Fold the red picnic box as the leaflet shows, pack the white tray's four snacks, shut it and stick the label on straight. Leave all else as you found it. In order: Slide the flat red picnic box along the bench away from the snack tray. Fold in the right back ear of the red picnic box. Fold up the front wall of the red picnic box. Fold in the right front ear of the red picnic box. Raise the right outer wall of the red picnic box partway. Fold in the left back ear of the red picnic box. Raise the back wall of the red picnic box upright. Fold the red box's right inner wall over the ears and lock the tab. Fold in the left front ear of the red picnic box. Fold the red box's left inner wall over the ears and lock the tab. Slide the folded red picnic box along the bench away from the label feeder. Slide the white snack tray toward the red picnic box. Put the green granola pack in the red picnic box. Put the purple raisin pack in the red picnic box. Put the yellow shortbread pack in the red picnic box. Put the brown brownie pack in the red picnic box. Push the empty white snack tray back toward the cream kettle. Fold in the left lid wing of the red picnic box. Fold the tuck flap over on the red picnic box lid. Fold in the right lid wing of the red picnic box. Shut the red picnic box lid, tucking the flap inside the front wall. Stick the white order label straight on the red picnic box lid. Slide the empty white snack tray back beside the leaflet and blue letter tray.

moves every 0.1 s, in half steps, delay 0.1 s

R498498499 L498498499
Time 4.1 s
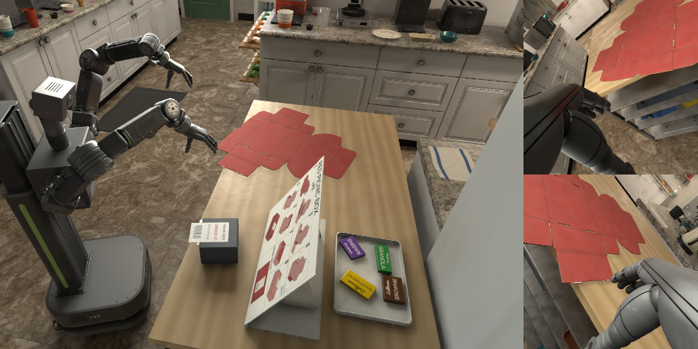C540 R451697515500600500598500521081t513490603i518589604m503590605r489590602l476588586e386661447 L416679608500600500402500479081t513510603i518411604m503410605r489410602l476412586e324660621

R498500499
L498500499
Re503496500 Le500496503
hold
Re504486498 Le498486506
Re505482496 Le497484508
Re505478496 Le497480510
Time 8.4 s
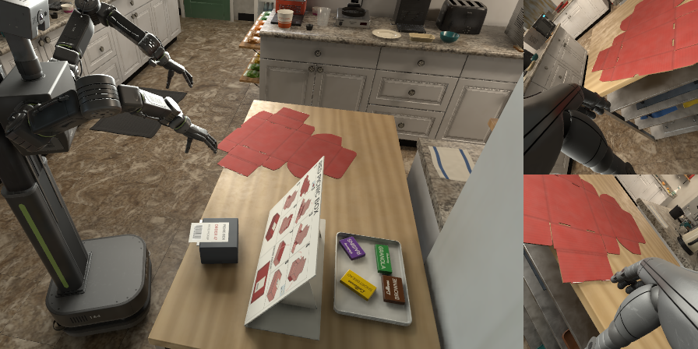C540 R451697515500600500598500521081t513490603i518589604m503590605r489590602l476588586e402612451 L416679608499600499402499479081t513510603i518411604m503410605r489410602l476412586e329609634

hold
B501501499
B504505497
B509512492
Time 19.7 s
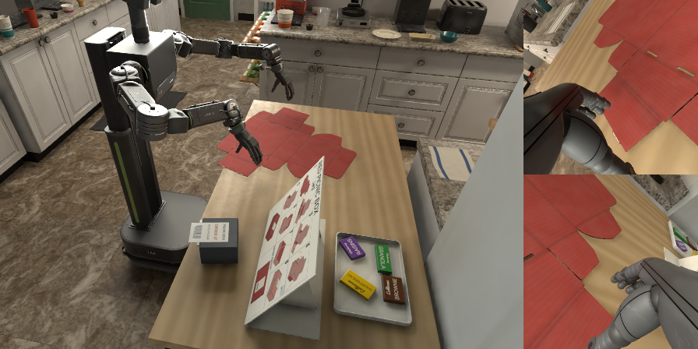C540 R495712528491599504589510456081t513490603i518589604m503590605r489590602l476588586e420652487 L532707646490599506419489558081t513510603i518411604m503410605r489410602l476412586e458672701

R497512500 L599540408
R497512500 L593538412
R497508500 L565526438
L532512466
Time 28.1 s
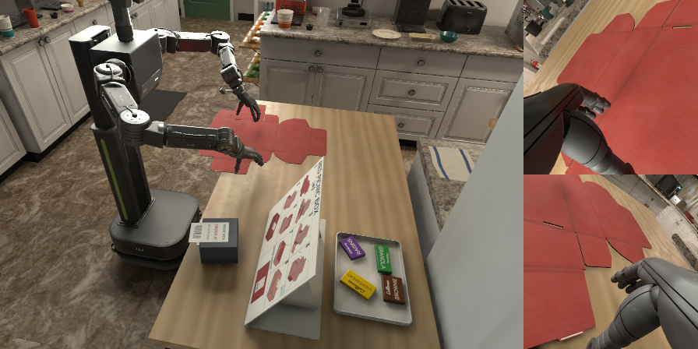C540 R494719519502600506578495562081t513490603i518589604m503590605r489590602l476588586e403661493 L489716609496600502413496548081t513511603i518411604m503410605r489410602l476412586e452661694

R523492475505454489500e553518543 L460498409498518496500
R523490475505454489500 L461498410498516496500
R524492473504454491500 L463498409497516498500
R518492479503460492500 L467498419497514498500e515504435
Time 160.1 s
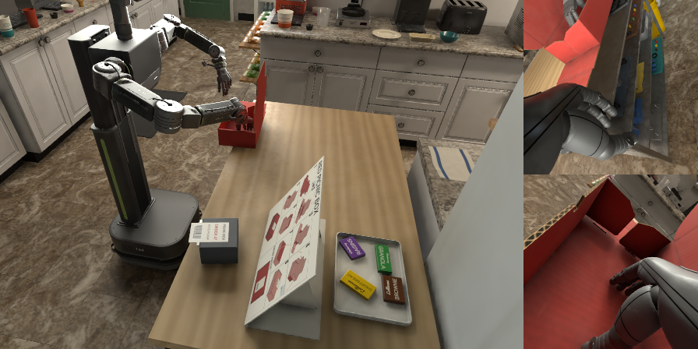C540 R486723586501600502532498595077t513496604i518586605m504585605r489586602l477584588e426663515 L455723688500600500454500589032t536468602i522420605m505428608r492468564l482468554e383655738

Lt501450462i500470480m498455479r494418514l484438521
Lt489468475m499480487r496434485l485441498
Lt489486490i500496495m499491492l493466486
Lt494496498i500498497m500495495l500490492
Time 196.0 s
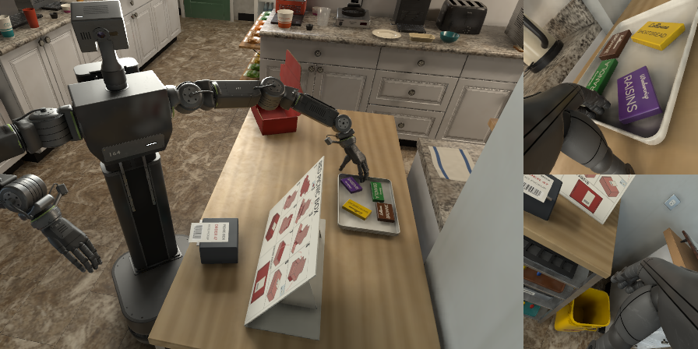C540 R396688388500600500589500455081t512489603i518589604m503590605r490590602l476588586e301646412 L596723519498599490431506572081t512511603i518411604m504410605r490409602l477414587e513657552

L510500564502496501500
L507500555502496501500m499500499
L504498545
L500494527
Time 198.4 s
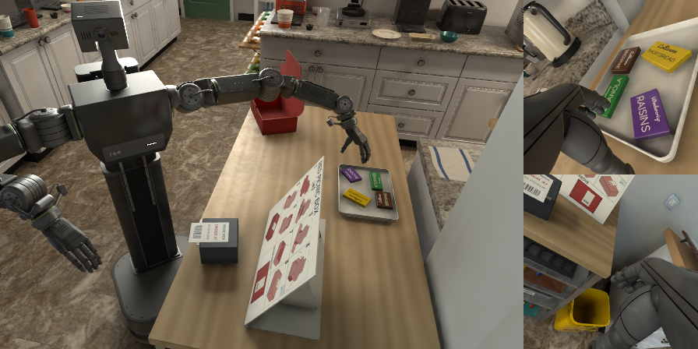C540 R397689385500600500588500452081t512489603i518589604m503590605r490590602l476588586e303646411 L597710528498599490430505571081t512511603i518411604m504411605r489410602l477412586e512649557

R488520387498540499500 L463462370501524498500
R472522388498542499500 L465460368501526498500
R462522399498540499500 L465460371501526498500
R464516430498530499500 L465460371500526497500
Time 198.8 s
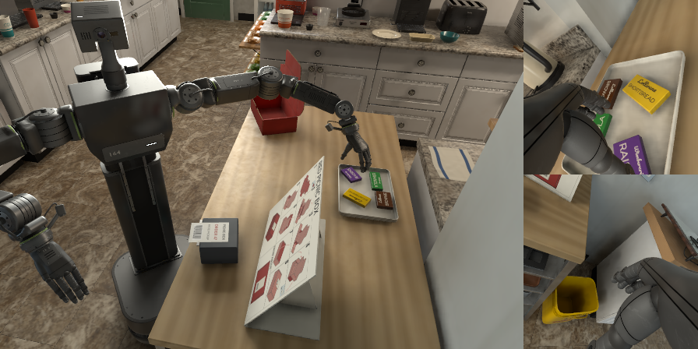C540 R395692369500600500577500436081t512489603i518589604m503590605r490590602l476588586e306647409 L592705509497600492439505579081t512511603i518411604m504411605r489410602l477412586e512649556

R478508462497516500500 L465460371500524497500
L465460371500524497500
L464458373501524498500
L462452376501520498500
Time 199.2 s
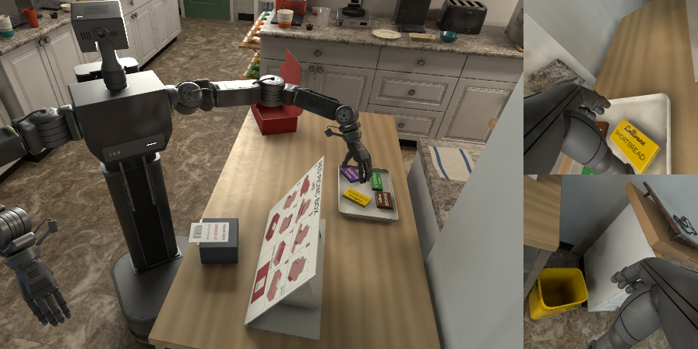C540 R391694359500600499568499426081t512489603i518589604m503590605r490590602l476588586e306648408 L586698484497600493453505588081t512511603i518411604m504411605r489410602l477412586e516656546

L459442379500516497500
L455432386
L451422393
L450412402
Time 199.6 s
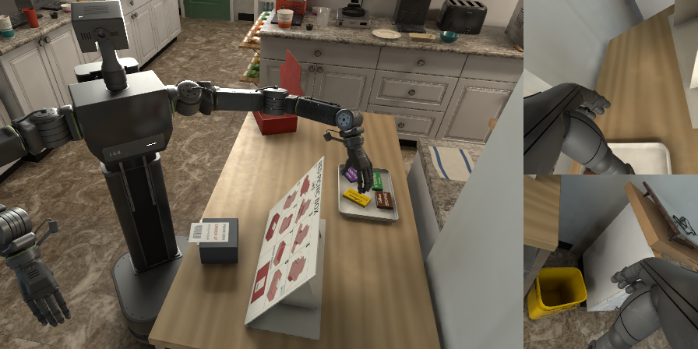C540 R391694359500600499568499426081t512489603i518589604m503590605r490590602l476588586e306648408 L580690466497600494461505592081t512511603i518411604m504411605r489410602l477412586e517658538

L449408406500498500500
L450404409500496500500e506478430
L452408416e505464435
L465434440e502466457
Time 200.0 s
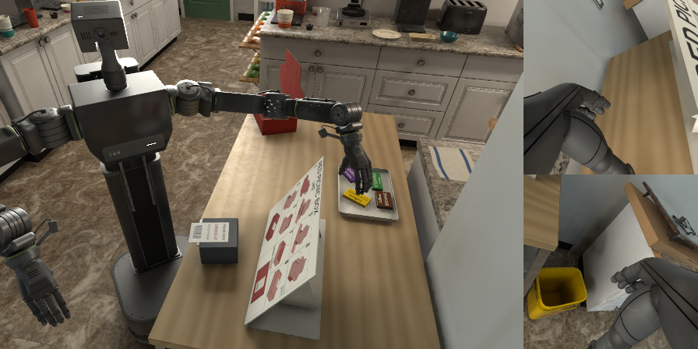C540 R391694359500600499568499426081t512489603i518589604m503590605r490590602l476588586e306648408 L571674448497600494460504592081t512511603i518411604m504411605r489410602l477412586e519655524

L480464470e502480474
R498498503
hold
hold
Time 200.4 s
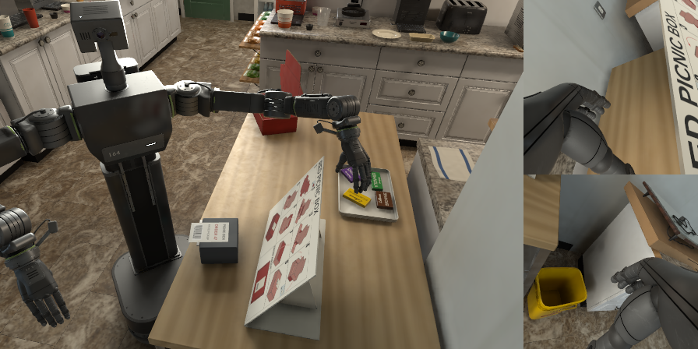C540 R391694359500600499568499426081t512489603i518589604m503590605r490590602l476588586e306648408 L568667442497600494459504591081t512511603i518411604m504411605r489410602l477412586e519652522

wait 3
R497498500
hold
L499498502
hold
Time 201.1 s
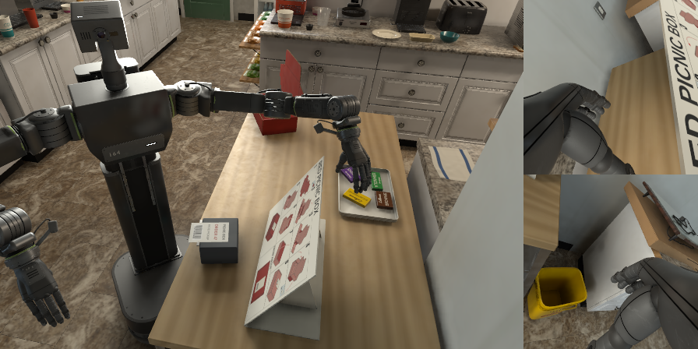C540 R391694359500600499568499426081t512489603i518589604m503590605r490590602l476588586e306648408 L568668442497600494460504591081t512511603i518411604m504411605r489410602l477412586e519652522

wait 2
B498502507
B495505518
B490509532
B487512544
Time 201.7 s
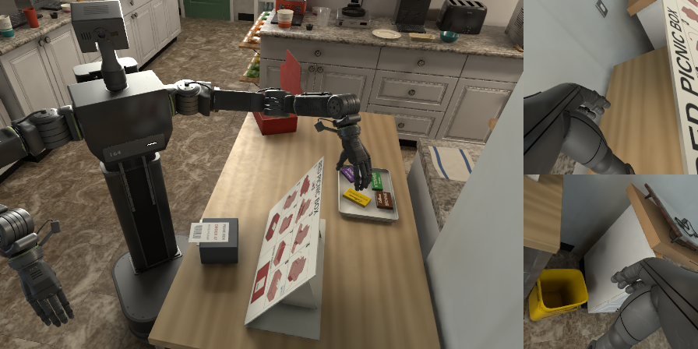C540 R394694360501600499569499428081t512489603i518589604m503590605r490590602l476588586e309648408 L569667447498600494458504590081t512511603i518411604m504411605r489410602l477412586e520652526

L501500508497498500500 B483515555
B481517564
B478518571
L498498503500500500500 B477519575
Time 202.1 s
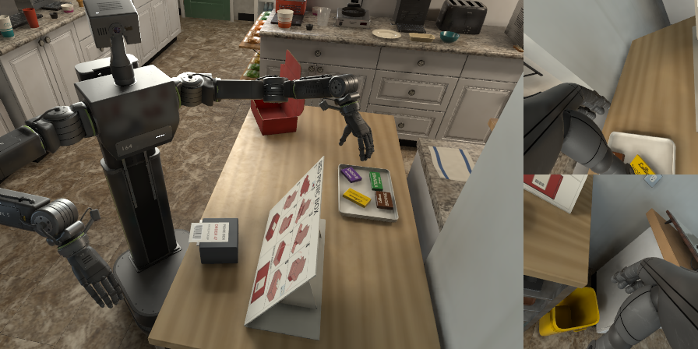C540 R420694372501600499580499440081t512489603i518589604m503590605r490590602l476588586e327648406 L579668485499600493443505582081t512511603i518411604m504411605r489410602l477412586e517653555

B476520577
B476520577
B477520575
B479518570
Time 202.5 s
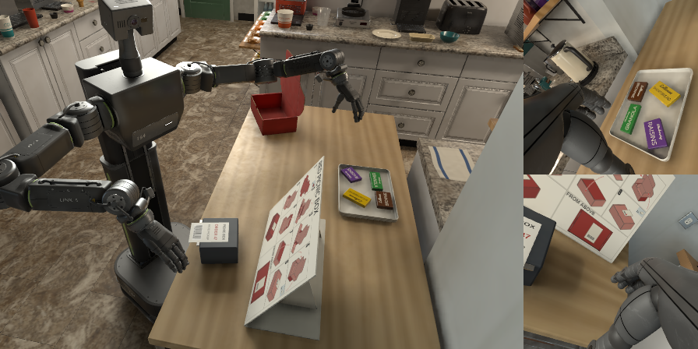C540 R452694396501600499591499459081t512489603i518589604m503590605r490590602l476588586e354648408 L582668541500600493426505568081t512511603i518411604m504411605r489410602l477412586e506652596

B481516563
B483514554
B487512543
B491508530
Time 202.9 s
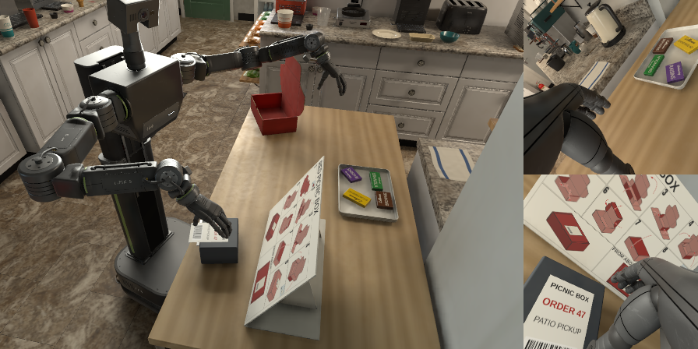C540 R475694421501600499597499477081t512489603i518589604m503590605r490590602l476588586e377648414 L575668589501600493415505553081t512511603i518411604m504411605r489410602l477412586e490652627

B495504517
B498502508
B500505510
B499509522
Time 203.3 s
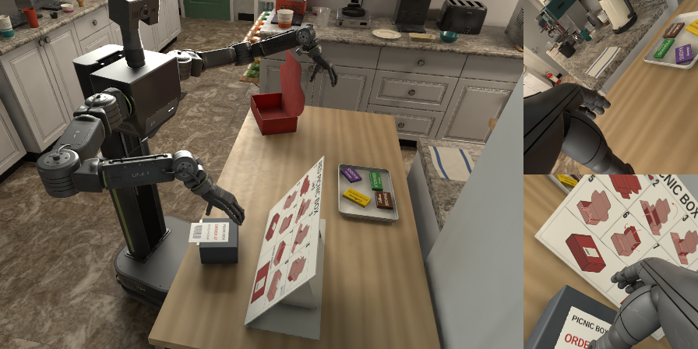C540 R481694430501600499599499483081t512489603i518589604m503590605r490590602l476588586e384648417 L571668603502600493412505547081t512511603i518411604m504411605r489410602l477412586e484653637

B498515536
B496519549
B495524558
B494527566
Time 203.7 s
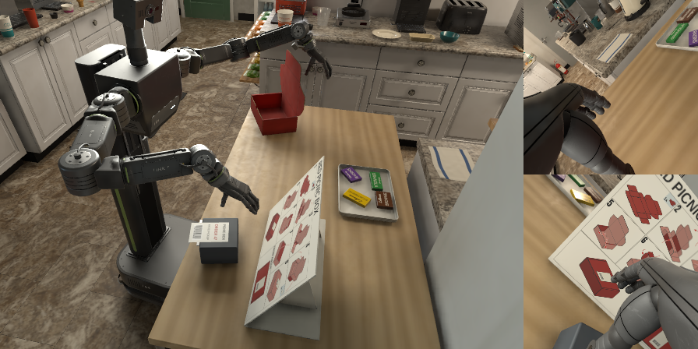C540 R493694444501600500600499493081t512489603i518589604m503590605r490590602l476588586e397648423 L566667625502600494408505538081t512511603i518411604m504411605r489410602l477412586e476652651

B494529572
L497498500 B494530577
B493530578
B493530577
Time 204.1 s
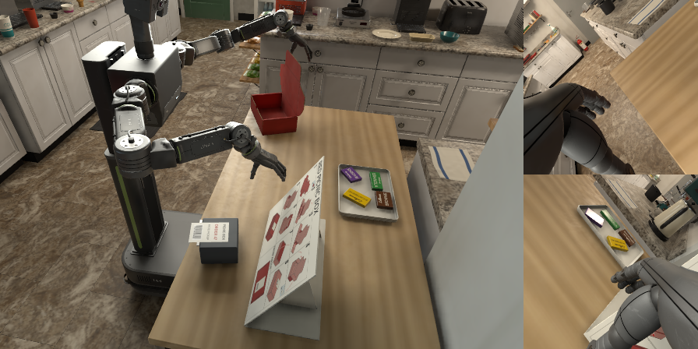C540 R517694487501600500599499516081t512489603i518589604m503590605r490590602l476588586e432648446 L545668680504600494401505516081t512511603i518411604m504411605r489410602l477412586e448652687

B493529573
B494527568
B495524560
B497520550
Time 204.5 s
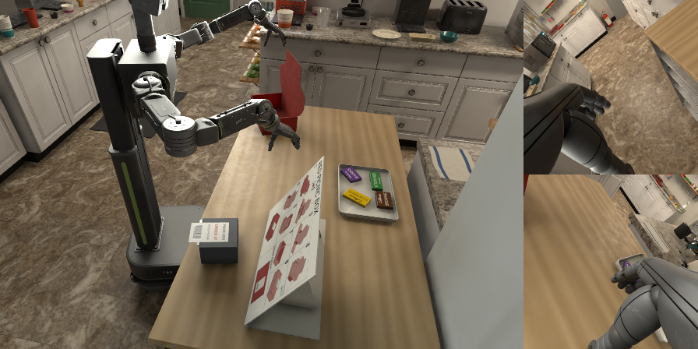C540 R528694528501600500593499537081t512489603i518589604m503590605r490590602l476588586e454648469 L515668723505600495400505495081t512511603i518411604m504411605r489410602l477412586e420652708

B498515538
B498510526
B499505513
hold
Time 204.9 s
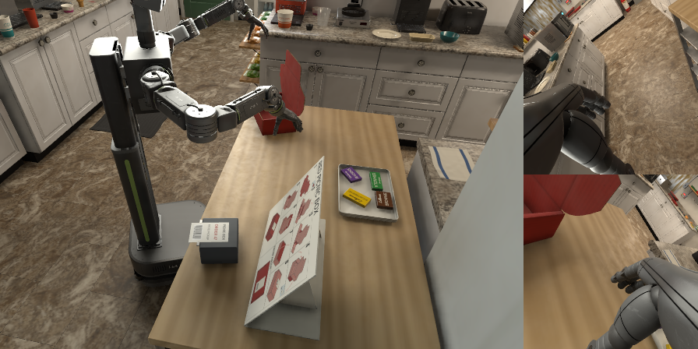C540 R531694548501600500589499546081t512489603i518589604m503590605r490590602l476588586e461648479 L499668741506600495401505485081t512511603i518411604m504411605r489410602l477412586e409652715

hold
hold
hold
hold
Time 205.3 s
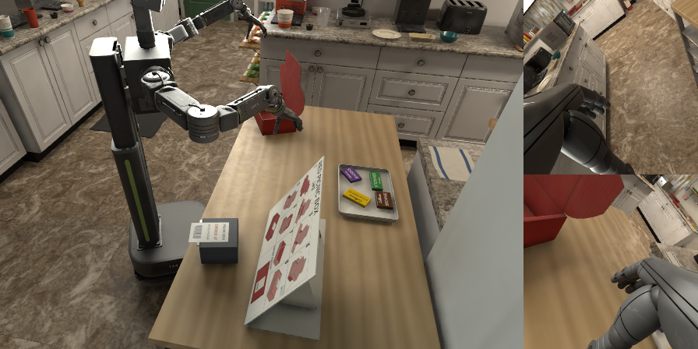C540 R531694548501600500589499546081t512489603i518589604m503590605r490590602l476588586e461648480 L498667741505600496401505484081t512511603i518411604m504411605r489410602l477412586e408652715

R497498500
hold
hold
R526512472500512500500 L496510458502512501500e485500504
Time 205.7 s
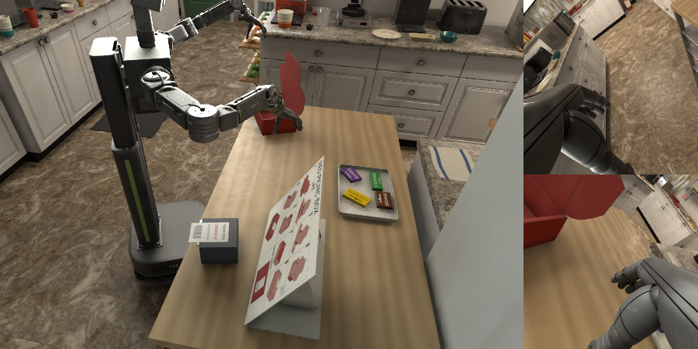C540 R531694549501600500589499546081t512489603i518589604m503590605r490590602l476588586e461648480 L498668741506600496401505484081t512511603i518411604m504411605r489410602l477412586e408652715

R553522444501524498500 L494524416502524501500e470502508
R572532421501534498500 L490536384503534502500
R578534416501538498500 L490538371502538501500
R581536413500538497500 L489540369502540501500
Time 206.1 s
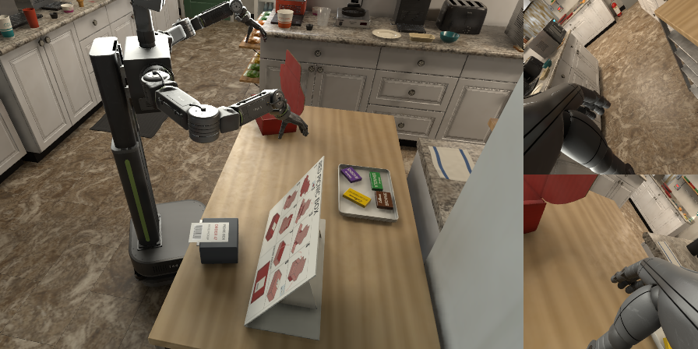C540 R540698540501600500594499534081t512489603i518589604m503590605r490590602l476588586e462649481 L497672729504600497400504497081t512511603i518411604m504411605r489410602l477412586e402653717

R582536414500538497500 L489540369502540501500
R582536414500538497500 L490540371502538501500
R581534415500538497500 L490540371500538503500
R581534415500538497500 L490540371500538503500
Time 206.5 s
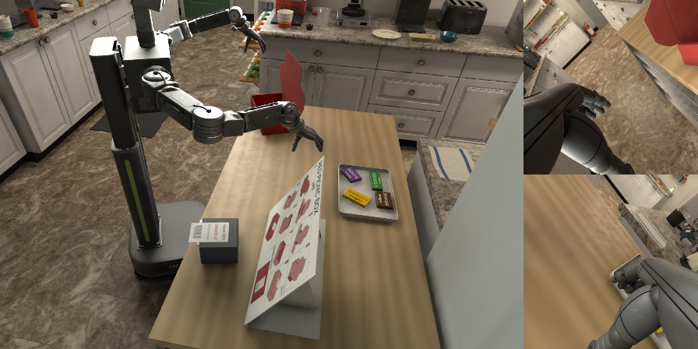C540 R554704526502600500599498513081t512489603i518589604m503590605r490590602l476588586e466651484 L496678707503600498402503519081t512511603i518411604m504411605r489410602l477412586e400656717

R581534415500538497500 L489540369500540503500
R581536415500538497500 L489540369502540501500
R576534419498536496500 L489540369502540501500e534516490
R554522443498528496500e538512550 L490540371502538501500
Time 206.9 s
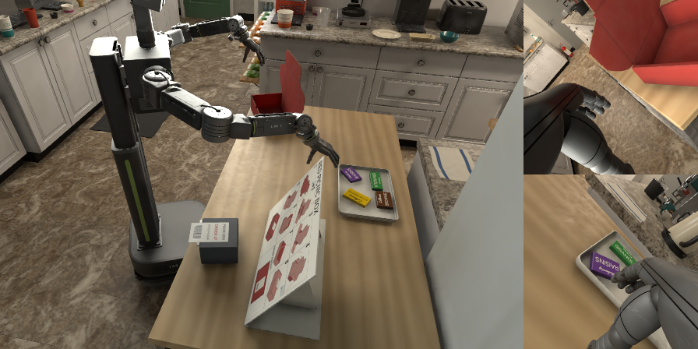C540 R566709514502600500600498494081t512489603i518589604m503590605r490590602l476588586e471654490 L494684688501600499408502538081t512511603i518411604m504411605r489410602l477412586e403659716

R528510468 L489536379502536501500
R508500489 L489526413500526503500
L492512453
L495504484500506500500
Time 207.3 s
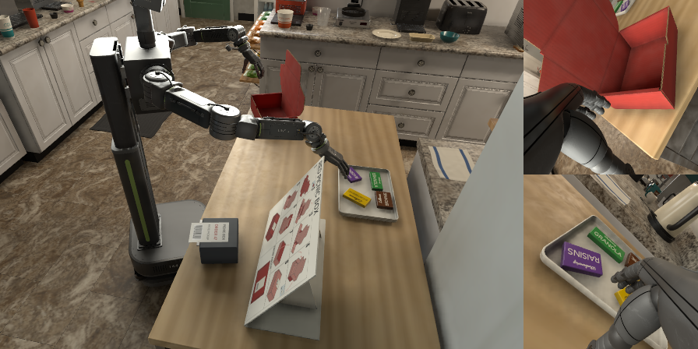C540 R573712506503600500598497482081t512489603i518589604m503590605r490590602l476588586e476655495 L493691669500600500417500556081t512511603i518411604m504411605r489410602l477412586e409661714

hold
hold
hold
hold
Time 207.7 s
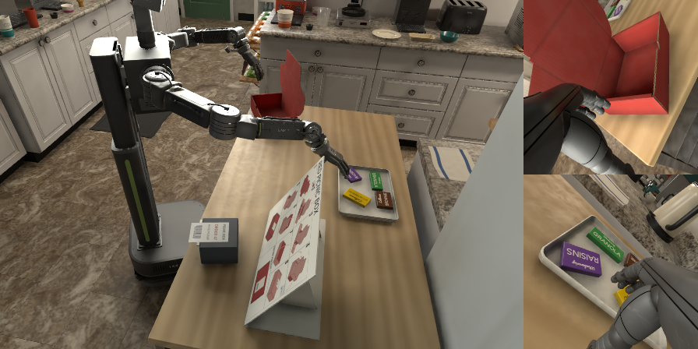C540 R573712506504600499598496482081t512489603i518589604m503590605r490590602l476588586e476655495 L493691667500600500419500558081t512511603i518411604m504411605r489410602l477412586e409662714

hold
L499498502
R496498502
hold
L499500502
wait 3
R497514500
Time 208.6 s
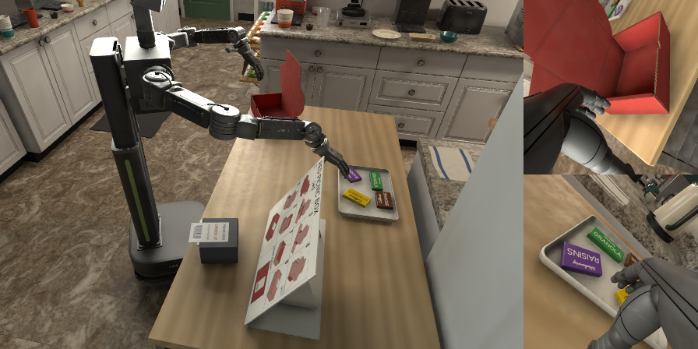C540 R573712507504600499598496482081t512489603i518589604m503590605r490590602l476588586e476655495 L493691667500600500419500558081t512511603i518411604m504411605r489410602l477412586e409662714

R496532502
R494546501
R494548501
R496542502
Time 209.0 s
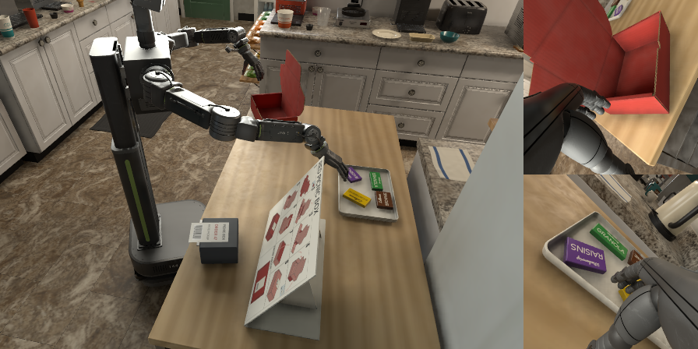C540 R573718507504600499598496482081t512489603i518589604m503590605r490590602l476588586e476658496 L493691667500600500419500558081t512511603i518411604m504411605r489410602l477412586e409662714

R494534501
R488520503
R476510505
R457500508
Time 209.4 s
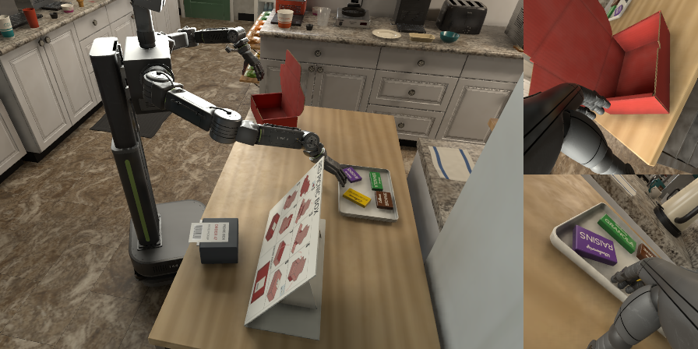C540 R572723507504600499598496482081t512489603i518589604m503590605r490590602l476588586e476660497 L493691667500600500419500558081t512511603i518411604m504411605r489410602l477412586e409662714

R439498513
R425498518
R420498521m500499500
R416498523e455484453 L497498500
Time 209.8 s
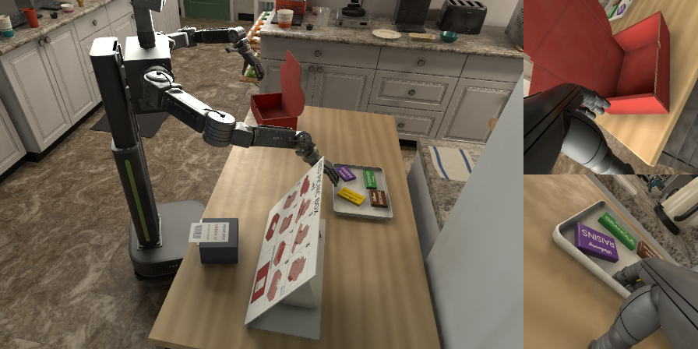C540 R564723509504600499598496482081t512489603i518590604m503590605r490590602l476588586e470658489 L493691667500600500419500558081t512511603i518411604m504411605r489410602l477412586e409662714

R416498523i500498501
R418498522
R416500521
R418498522i500498501
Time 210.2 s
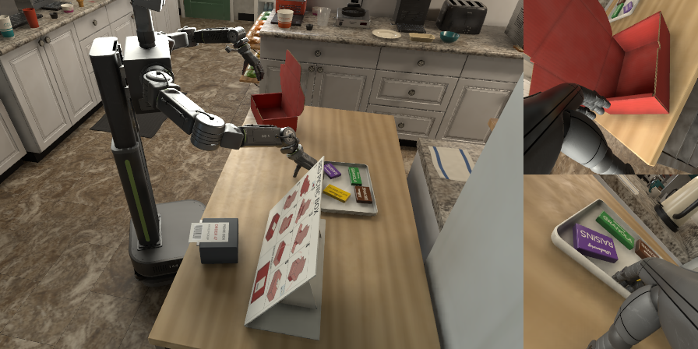C540 R551723512504600499598496482081t512489603i518590604m503589605r490590602l476588586e463656481 L493691667500600500419500558081t512511603i518411604m504411605r489410602l477412586e409662714

R418498522
R418498522i500498501
R418500522
R418500522
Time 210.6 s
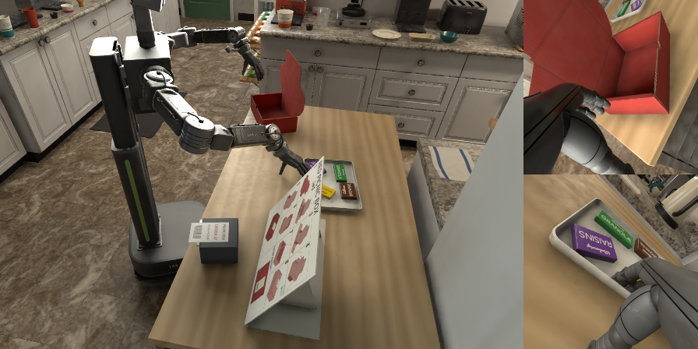C540 R537723516504600499598496482081t512489603i518589604m503589605r490591602l476588586e455655476 L493691667500600500419500558081t512511603i518411604m504411605r489410602l477412586e409662714

R418500522
R418500522
R420498521
R427498519
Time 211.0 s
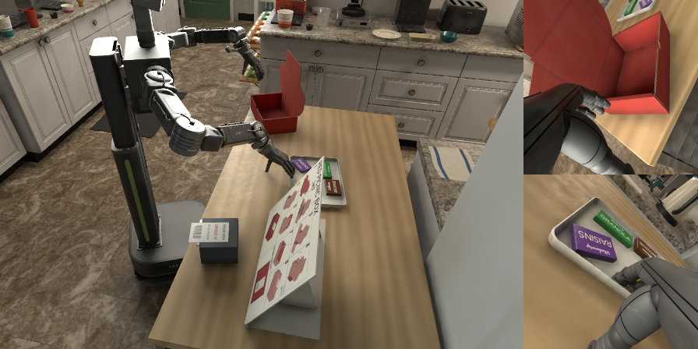C540 R522723520504600499598496482081t512489603i518589604m503589605r490591602l476588586e448654471 L493691667500600500419500558081t512511603i518411604m504411605r489410602l477412586e409662714

R438500514
R446500513
R456498510
R474486506
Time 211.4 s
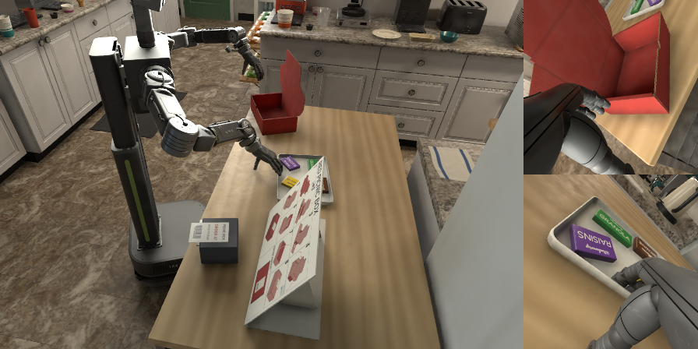C540 R512723522504600499598496482081t512489603i518589604m503589605r490591602l476588586e444654469 L493691667500600500419500558081t512511603i518411604m504411605r489410602l477412586e410662714

R494472501
R516452499
R533442499502498501500i500501499
R564450500
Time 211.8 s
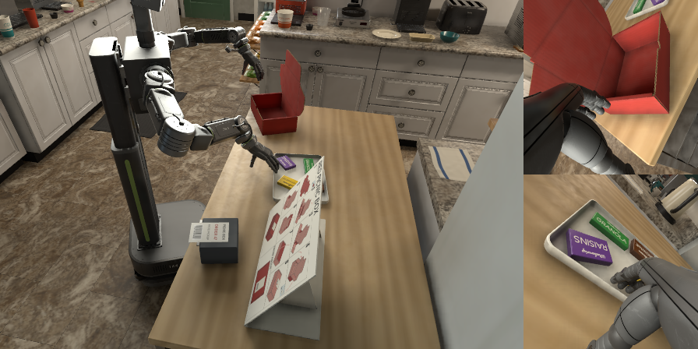C540 R511718523504600499598496482081t512489603i518588605m503589605r490591602l476588586e443652469 L493691667500600500419500558081t512511603i518411604m504411605r489410602l477412586e410662714

R592468500500496503500
R613486501500496503500e571502534
R622494502500496503500e575502542
R625494502500496500500
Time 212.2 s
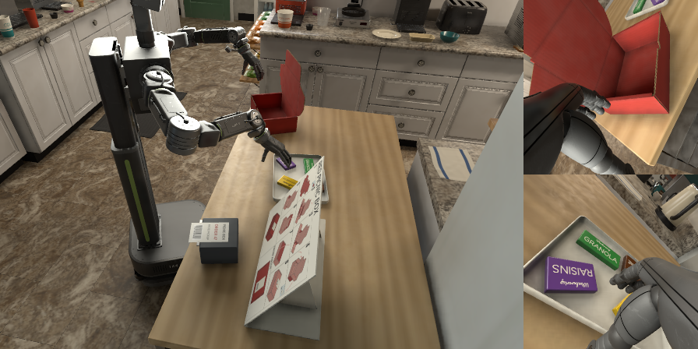C540 R526714523501600500599499484081t512490603i518585605m503589605r490591602l476588586e453653474 L493691667500600500419500558081t512511603i518411604m504411605r489410602l477412586e410662714

R625494502500496500500
R625496502500496500500
R618496501500496500500
R583498501
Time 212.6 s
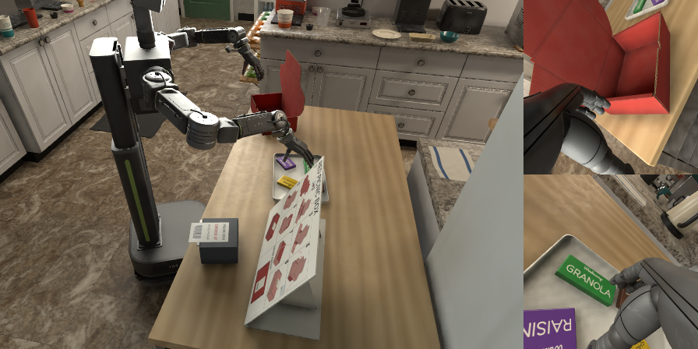C540 R548713523500600500599500486081t512490603i518585605m503589605r490591602l476588586e465654483 L493691667500600500419500558081t512511603i518411604m504411605r489410602l477412586e410662714

R544498500
hold
hold
hold
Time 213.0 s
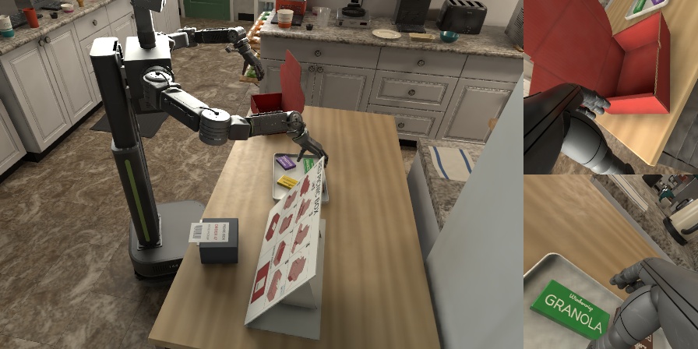C540 R556713523500600500599500487081t512490603i518586605m503589605r490591602l476588586e469654487 L493691667500600500419500558081t512511603i518411604m504411605r489410602l477412586e409662714

hold
hold
hold
R498500499
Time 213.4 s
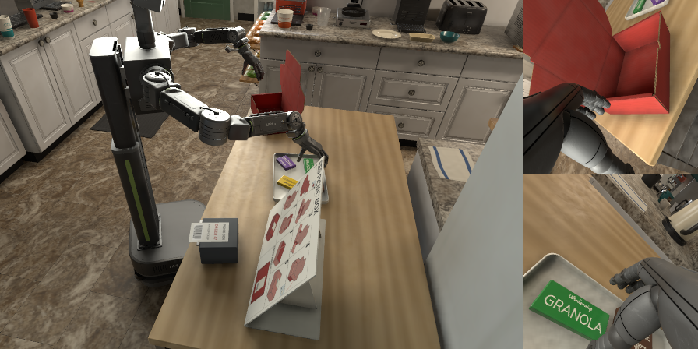C540 R556713523500600500599500487081t512490603i518586605m503589605r490591602l476588586e469654487 L493691667500600500419500558081t512511603i518411604m504411605r489410602l477412586e409662714

hold
hold
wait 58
R496506509500494500500t500510501i500496500m500495500r500495500l500497502
R494512518500488500500t500515501i500490500m500489500r500489500l500493504
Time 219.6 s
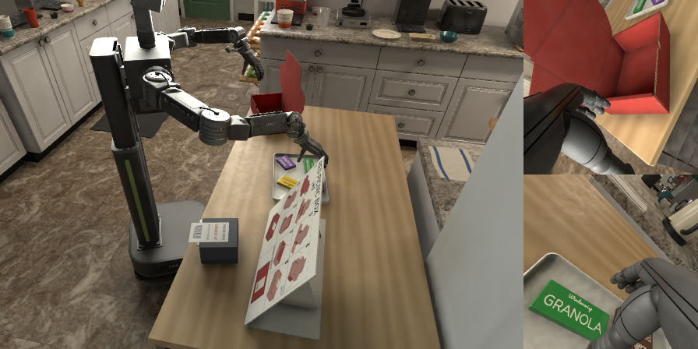C540 R556713523500600500599500487081t512490603i518588605m503589605r490591602l476588586e469655487 L493691667500600500419500558081t512511603i518411604m504411605r489410602l477412586e409662714

R495518524500486500500t500509501i500490500m500487500r500488500l500491504
R495520524500486500500t500507500i500493499m500493500r500489500l501491504
R496522519500488500500m500495500r500495500l500498501
R495524514500490500500t500504500m500499500r500497500l500497501
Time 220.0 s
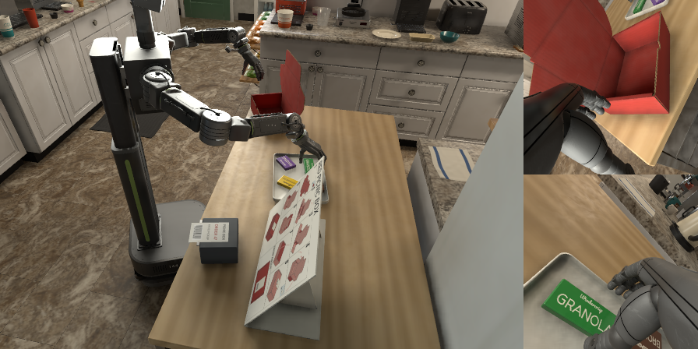C540 R556716526500600500600500494062t512502604i517576605m503577605r490577602l477579590e469656487 L493691667500600500419500558081t512511603i518411604m504411605r489410602l477412586e409662714

R496524509t500509500i500496500m500497500
R496522505t500500501i500498500
R498522503500498500500t500498500
R498520503
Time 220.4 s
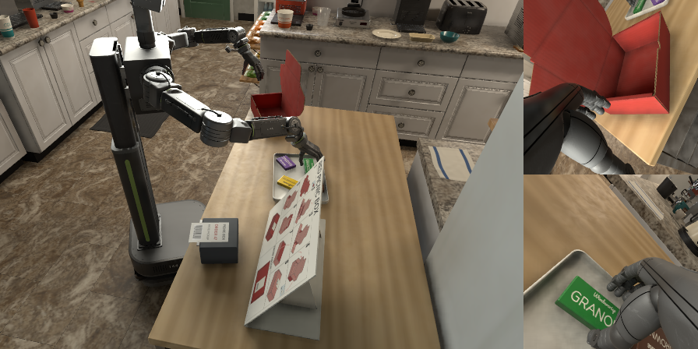C540 R555720528500600500600500498053t512508605i517573605m503574605r490574602l477576591e470658488 L493691667500600500419500558081t512511603i518411604m504411605r489410602l477412586e409662714

R497514500
R497506500
hold
hold
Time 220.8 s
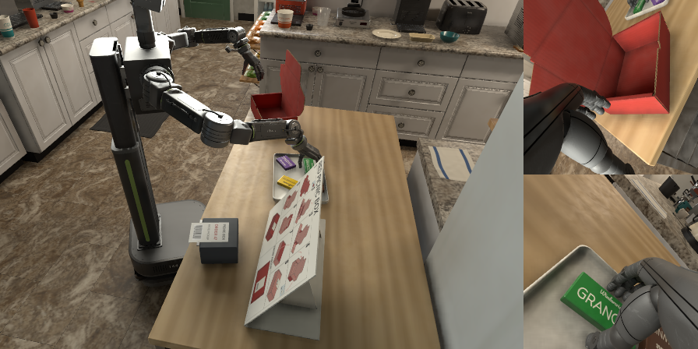C540 R555723528500600500600500499056t512505604i517573605m503573605r490574602l477576591e470658489 L493691667500600500419500558081t512511603i518411604m504411605r489410602l477412586e409662714

Rt500505500i500495500m500495500r500495500l500494500
hold
Rt500505500i500495500m500495500r500495500l500495500
Rt500505500i500495500m500495500r500495500l500494500
Ri500495500m500495500r500495500l500494500
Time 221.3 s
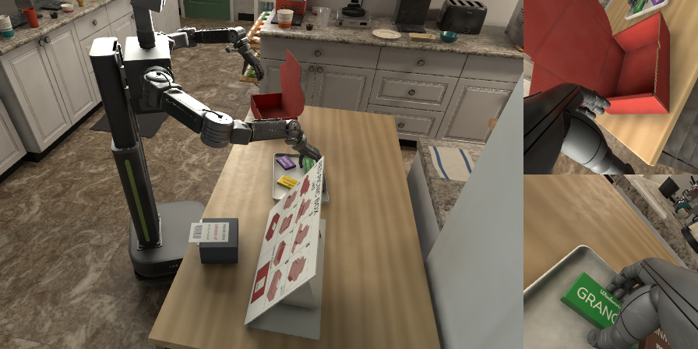C540 R555723528500600500600500499047t512510604i517570605m503569605r490570602l477569591e470658489 L493691667500600500419500558081t512511603i518411604m504411605r489410602l477412586e409662714

Rt500504500i500495500m500495500r500495500l500494500
Rt500504500i500495500m500495500r500495500l500494500
Rt500504500i500495500m500495500r500495500l500495500
Rt500499500i500495500m500501500r500495500l500495500
